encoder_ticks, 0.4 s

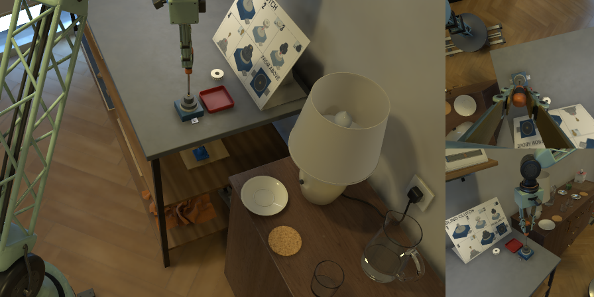R joints -43 36 89 -2 54 64, 644 566 251, 2 -1 -100, 34 94 0, 31. Torso joints 147. Camera 251 -539 1266, 27 56 -78, 92 -39 4
1557,2461,3056,2030,2668,2775,31,147

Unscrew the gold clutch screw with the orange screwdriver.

1560,2458,3067,2035,2653,2344,0,146
